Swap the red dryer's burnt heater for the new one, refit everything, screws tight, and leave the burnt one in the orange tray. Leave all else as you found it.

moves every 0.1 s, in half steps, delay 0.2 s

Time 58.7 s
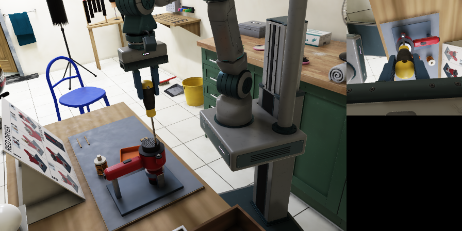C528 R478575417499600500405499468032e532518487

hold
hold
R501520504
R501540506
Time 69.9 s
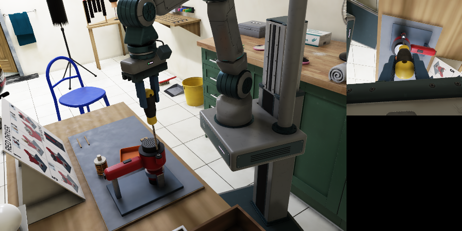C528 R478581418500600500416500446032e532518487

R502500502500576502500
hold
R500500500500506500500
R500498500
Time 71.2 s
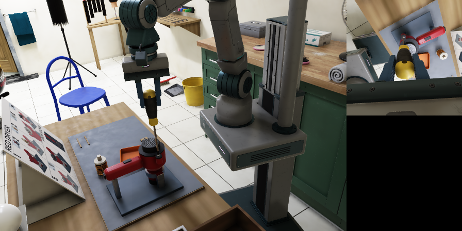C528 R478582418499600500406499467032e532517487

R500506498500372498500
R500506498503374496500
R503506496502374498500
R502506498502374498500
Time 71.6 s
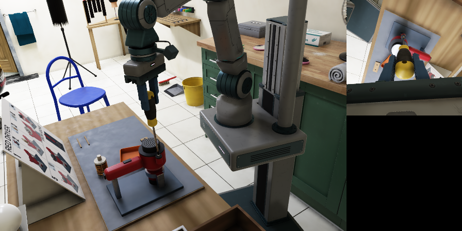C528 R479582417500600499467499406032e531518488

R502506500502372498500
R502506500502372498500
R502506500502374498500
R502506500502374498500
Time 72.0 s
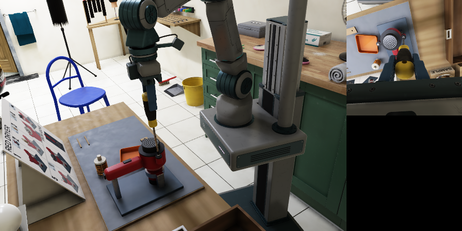C528 R479582417500600499544500410032e530518488

R502506502502374498500
R502506502502374498500
R501506504502374498500
R501506504502372500500
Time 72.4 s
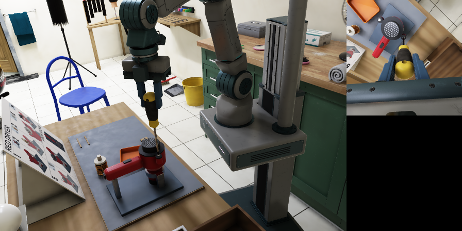C528 R480582417500600500597500478032e529518489

R499506504502372500500
R499506504502374498500
R497506504502374498500
R497506504500374498500
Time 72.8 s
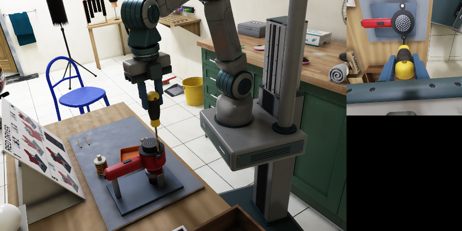C528 R480582417500600500578500563032e528518491

R497506504500372500500
R498506502500380500500
R498506502500424500500
R498506500500470500500
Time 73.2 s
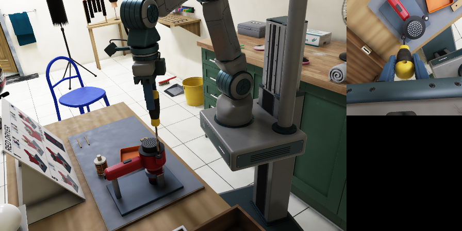C528 R480582418500600500490500600032e527518492

hold
hold
R500498500
R500490500500508500500
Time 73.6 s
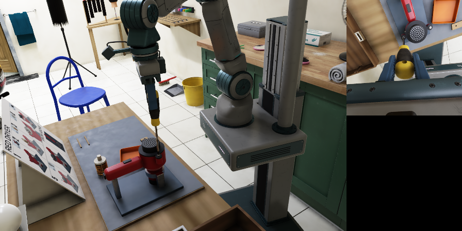C528 R480582418500600500477500597032e526518492

R500490498500550500500
R502494498500596500500
R503498496500620500500
R503498496500624500500
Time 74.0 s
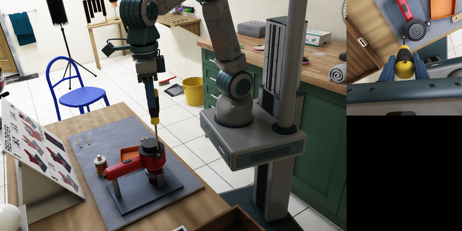C528 R480581418500600500500500600032e527518492

R501500496500624502500
R498500498500624502500
R498500498500626500500
R496500497500626500500
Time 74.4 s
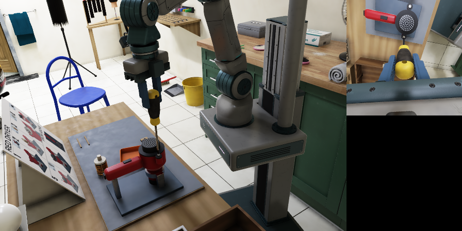C528 R480581417500600500578500563032e528518491

R496500497500626500500
R496498497500624500500
R496498499500624500500
R496500501500626502500
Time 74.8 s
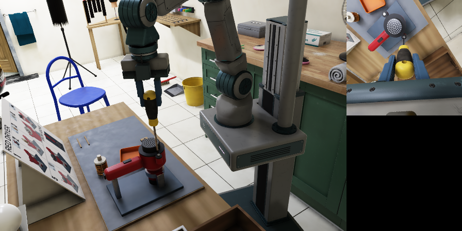C528 R479581416500600500598500478032e528518489

R496500501500626502500
R497500504500626502500
R497500504498626500500
R497500504498626500500
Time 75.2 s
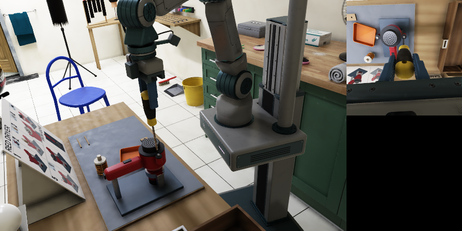C528 R479581417500600500544500410032e529518488

R499498504500626502500
R499498504500624502500
R501500504500624502500
R501500506500626500500
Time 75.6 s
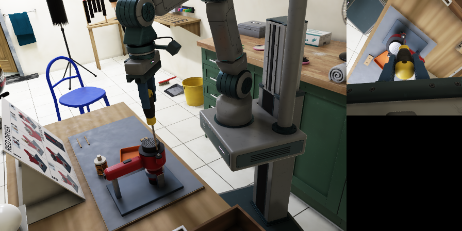C528 R478581417500600500457500410032e531518487

R503500505500626500500
R502498502500618500500
R502498502500576502500
hold
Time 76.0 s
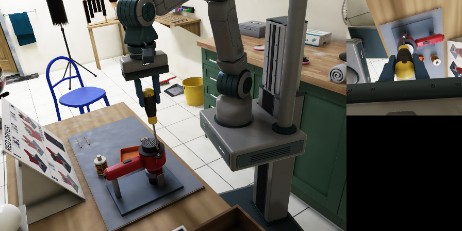C528 R478581418500600500403500477032e532517487

R500500500500504500500
R500500500
R500502500
R502508500500500500500
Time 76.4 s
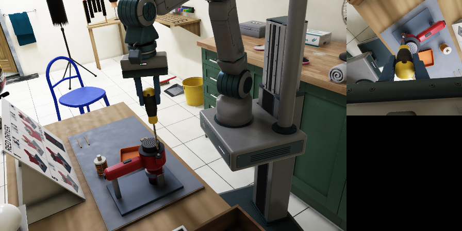C528 R479581418500600500400500499032e533517487

R502516500500492500500
R500514498500452500500
R498510498500406498500
R497510495502380498500
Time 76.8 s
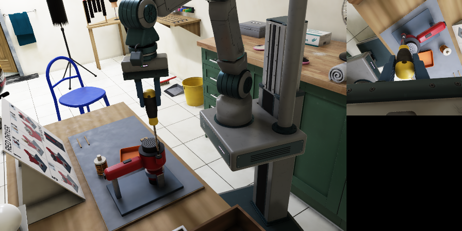C528 R479582418499600499400499494032e533517487

R499508496502374498500
R501508496502372498500
R500508498500372498500
R500508498503374496500
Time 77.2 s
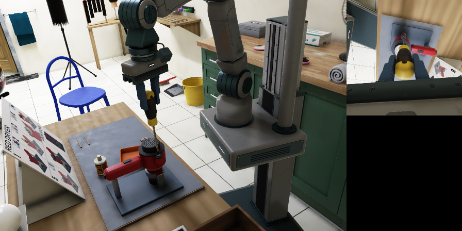C528 R479582417499600500437499422032e532518487

R500508498502374498500
R501508496502372498500
R502508498502372498500
R502508498502374498500
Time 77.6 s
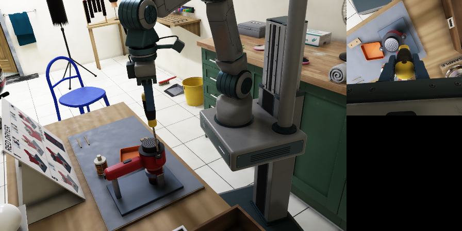C528 R479582417499600500522500402032e530518488

R502508500502374498500
R504508501500374498500
R504508503500372498500
R504508503502372498500
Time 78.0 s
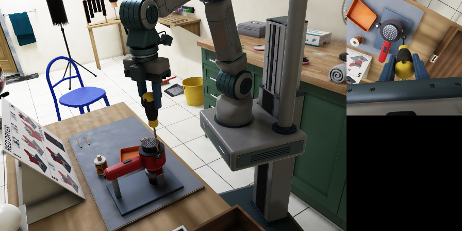C528 R480582416500600500590500456032e529518489

R502508502502374498500
R499508504502374498500
R499508504500372498500
R499508504500372498500
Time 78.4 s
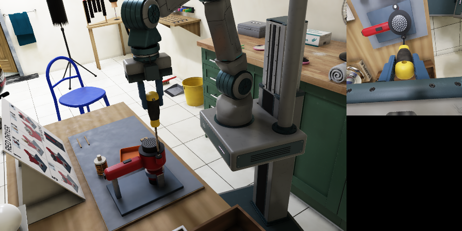C528 R480582417499600500590501543032e529518490

R499508504502374498500
R497508504502374500500
R497508504500382498500
R498508502500422498500
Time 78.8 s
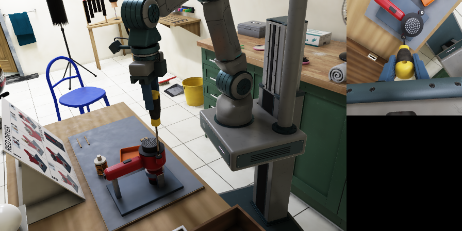C528 R480582418500600500522500597032e528518491

hold
R500508500
hold
R498506500
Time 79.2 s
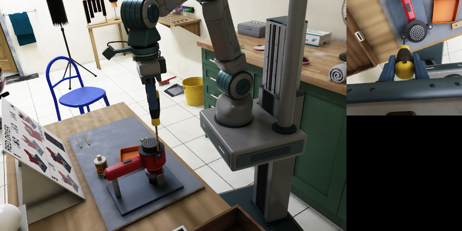C528 R480582418500600500478500597032e527518492

R498500500
R500492500500508500500
R502490498500548500500
R505492497500594502500
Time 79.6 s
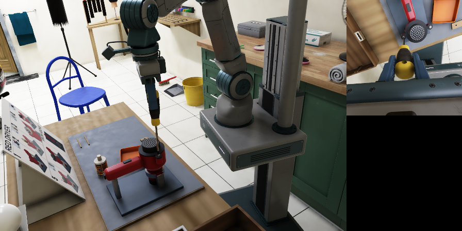C528 R480582418500600500478500598032e526518492

R503498494500620502500
R501500496500626500500
R499500496500626500500
R497500495500624500500
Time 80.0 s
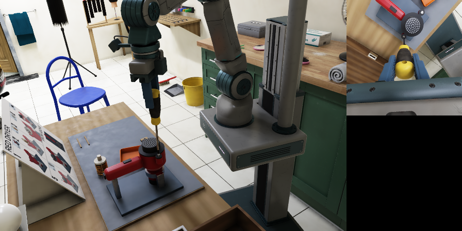C528 R480581417500600500543500590032e528518491

R497500495500624502500
R496500497500626502500
R496500499500626500500
R494500499500626500500
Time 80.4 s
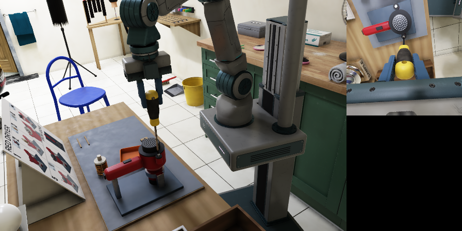C528 R480581416500600500597500523032e528518490

R494498501500626500500
R496498501500624502500
R495500503500624502500
R495500503500626502500
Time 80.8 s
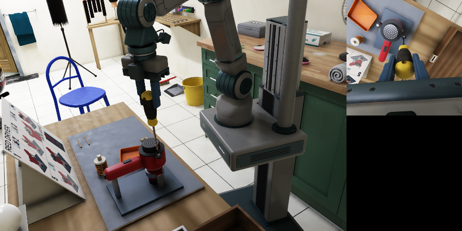C528 R479581416500600500571500430032e529518488

R495500505498626502500
R499498506498626502500
R501498506500626500500
R501500504500626500500
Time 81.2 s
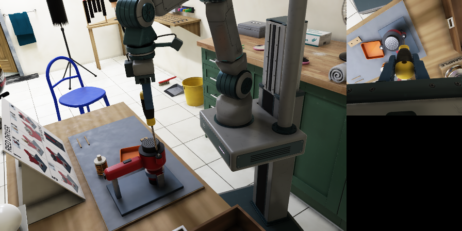C528 R478581417500600500489500401032e530518488

R499502504500624500500
R501500506500624502500
R503498505500626502500
R506498503500618502500
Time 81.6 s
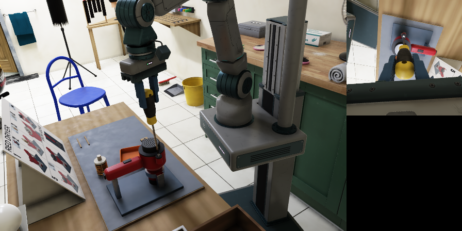C528 R478581418500600500416500446032e532518487

R504500503500576500500
R502500502500530500500
hold
hold
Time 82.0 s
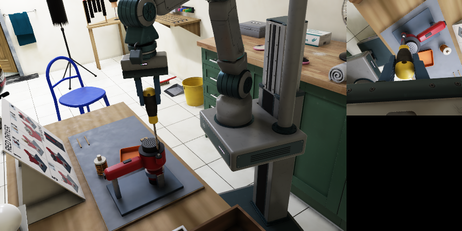C528 R479581419500600500400500499032e533517487

R500508500
R498514500500492500500
R498512500500450500500
R496510497500404500500
R497510495500380498500
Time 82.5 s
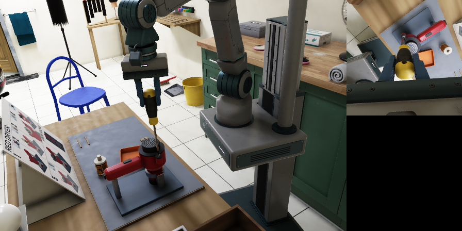C528 R479582419500600500400500498032e533517487

R497508495502374498500
R499508494502374498500
R499508494500374498500
R499508496500374498500
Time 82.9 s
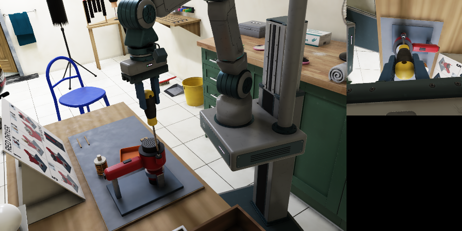C528 R478582418499600500438499422032e531518487

R501508496500372498500
R503508496502372498500
R503508496502372498500
R505508497502374498500
